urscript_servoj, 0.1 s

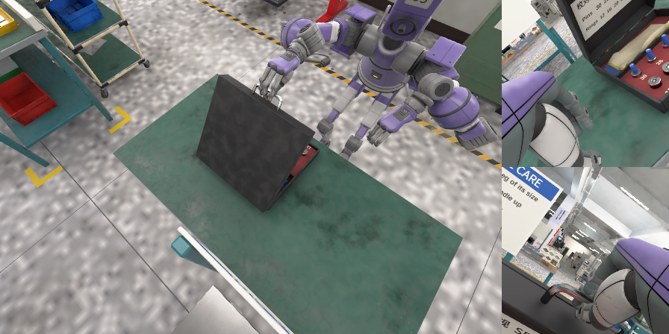R joints 139 31 -67 78 36 -64 49, 753 -146 369, 69 -1 -72, 72 -1 69, 0, tips 14 42 123, 22 50 125, 4 50 124, -13 46 121. L joints 118 54 -47 122 71 -93 45, 518 168 193, 14 -3 -99, -96 25 -14, 26, tips 15 -26 124, 21 -67 125, 4 -67 125, -13 -68 122. Torso joints 267. Base. Camera 1175 150 919, -34 -30 -89, -65 76 -1
servoj([2.4176, 0.5383, -1.1613, 1.3624, 0.6224, -1.1150, 0.8475]) # right
rq_move(255) # right
set_thumb([0.014, 0.042, 0.123]) # right
set_index([0.022, 0.050, 0.125]) # right
set_middle([0.004, 0.050, 0.124]) # right
set_ring([-0.013, 0.046, 0.121]) # right
servoj([2.0673, 0.9416, -0.8245, 2.1346, 1.2342, -1.6306, 0.7822]) # left
rq_move(185) # left
set_thumb([0.015, -0.026, 0.124]) # left
set_index([0.021, -0.067, 0.125]) # left
set_middle([0.004, -0.067, 0.125]) # left
set_ring([-0.013, -0.068, 0.122]) # left
set_torso([0.267])
set_base([0.000, 0.000, 0.0000])

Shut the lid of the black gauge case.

servoj([2.4197, 0.5042, -1.1600, 1.2867, 0.6202, -1.0777, 0.8204]) # right
set_thumb([0.016, 0.053, 0.119]) # right
set_index([0.020, 0.043, 0.123]) # right
set_middle([0.004, 0.048, 0.123]) # right
set_ring([-0.012, 0.047, 0.121]) # right
servoj([2.0676, 0.9434, -0.8229, 2.1374, 1.2361, -1.6309, 0.7835]) # left
set_ring([-0.012, -0.068, 0.121]) # left
set_base([-0.013, 0.000, -0.0001])
